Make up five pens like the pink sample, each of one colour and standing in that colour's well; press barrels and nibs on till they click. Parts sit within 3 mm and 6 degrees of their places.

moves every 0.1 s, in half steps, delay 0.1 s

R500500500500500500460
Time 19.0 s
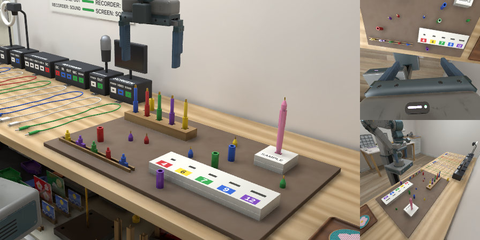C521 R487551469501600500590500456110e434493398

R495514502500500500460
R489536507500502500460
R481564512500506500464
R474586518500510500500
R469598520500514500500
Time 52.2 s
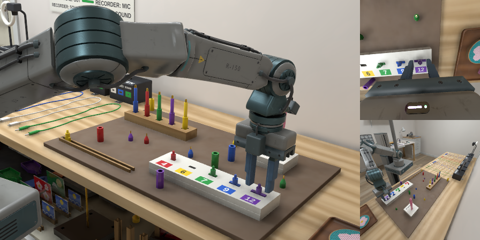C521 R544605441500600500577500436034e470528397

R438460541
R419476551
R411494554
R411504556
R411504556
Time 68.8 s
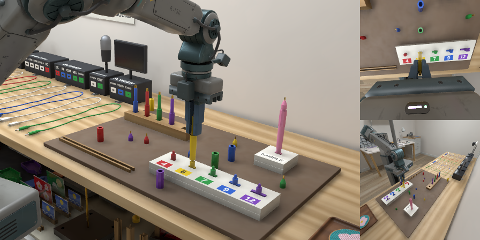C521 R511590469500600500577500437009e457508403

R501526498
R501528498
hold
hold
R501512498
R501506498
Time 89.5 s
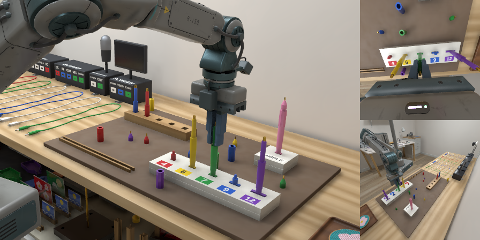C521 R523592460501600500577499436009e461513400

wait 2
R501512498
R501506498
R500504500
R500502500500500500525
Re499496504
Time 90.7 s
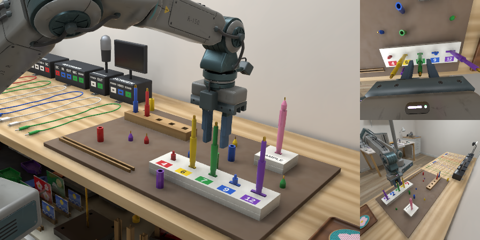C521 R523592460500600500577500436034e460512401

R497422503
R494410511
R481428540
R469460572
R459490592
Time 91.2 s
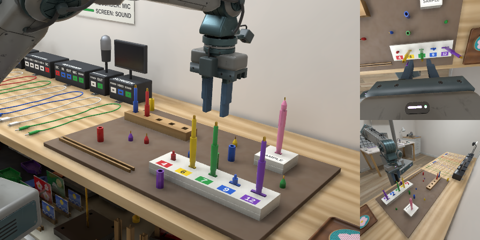C521 R520573465501600500577500436034e456506406

R455506596
R455514596
R455516596
R455516596
R455516596
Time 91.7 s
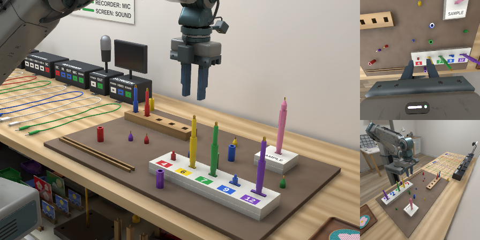C521 R509575491500600500577500436034e459505420

R455516596
R455516596
R457516597
R457516597
R455516596
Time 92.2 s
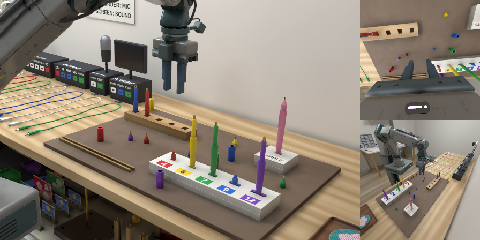C521 R497579517500600500577500436034e463509438

R455514596
R455514596
R456516595
R457518593
R461520588
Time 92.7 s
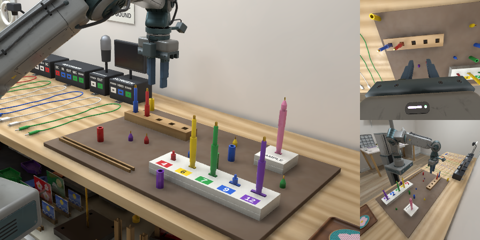C521 R485584542500600500577500436034e463515459

R468518569
R478514547
R490506522
R497502507
hold
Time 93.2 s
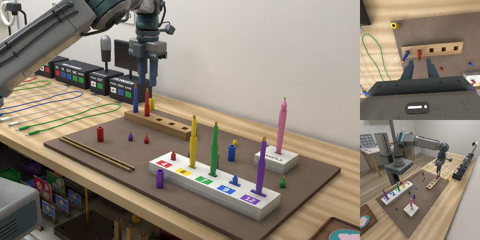C521 R478587555500600500577500436034e462520469

hold
R500518500
R500536500e502508505
R502550501
R500552500
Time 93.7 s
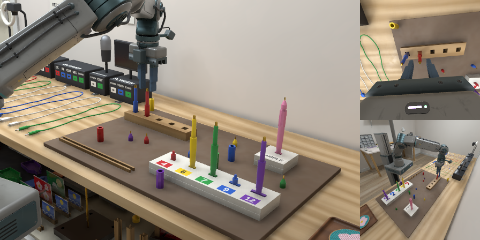C521 R479594556500600500577500436034e462521470

R500548500
R500538500
R500524500
R500512500
hold
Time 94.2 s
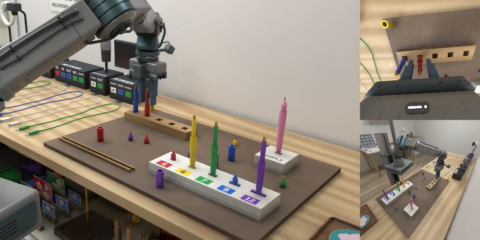C521 R479602556500600500577500436034e464525470

hold
R500500500500500500466
hold
hold
hold
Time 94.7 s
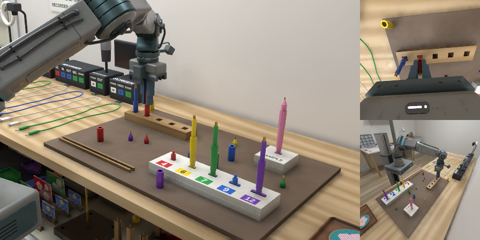C521 R479602556500600500577500436009e464525470

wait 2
R500478500
R500452500
R501424496
R502412488
R510426461
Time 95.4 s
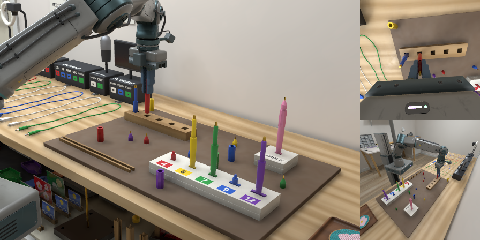C521 R479588555500600500577500436009e462519468

R520452430
R527478410
R530494402
R530502402
R530502402
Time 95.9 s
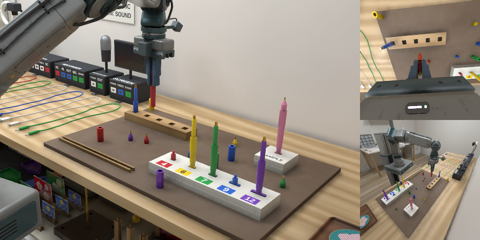C521 R486582532500600501577500436009e462510448

R528502402e491472422
R529502400e488474425
R530502402
R530502402
R530502402
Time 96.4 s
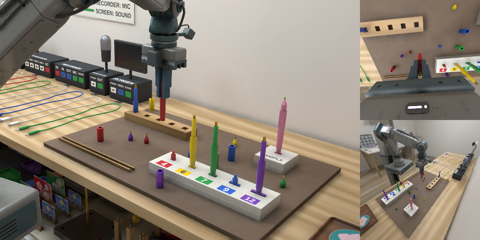C521 R494583506500600500577500436009e459504427

R528504402
R530508404
R527512412
R521514433
R513512454
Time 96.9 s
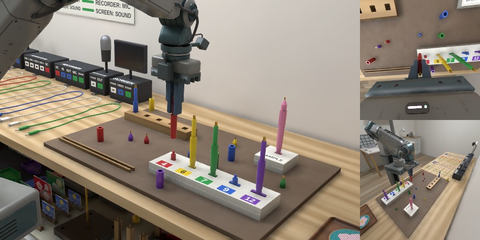C521 R501585483500600501577500436009e455503411

R507506477
hold
hold
hold
hold
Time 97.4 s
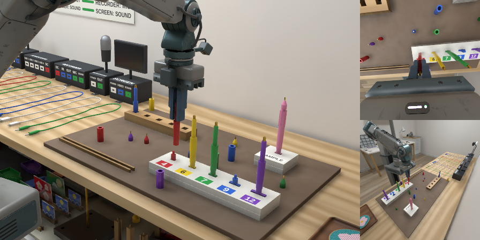C521 R502586480500600500577500436009e455503409

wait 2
R498502499
R495504496
R494506493
R496506494
R498506495
R498508495
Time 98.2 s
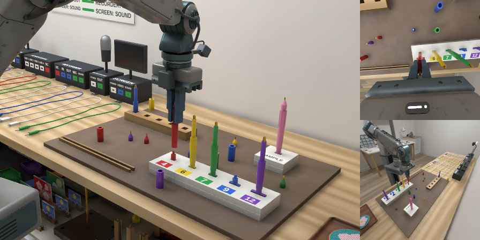C521 R501588479500600500577500436009e454503408

R497508497
R498510499
R500512500
R500512500
hold
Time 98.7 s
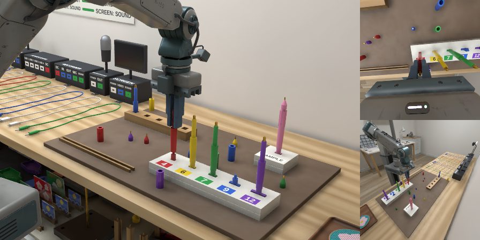C521 R500590478500600500577500436009e455504408

R500504500
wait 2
R500512500
R500518500
R500522500
R500526500499500502500
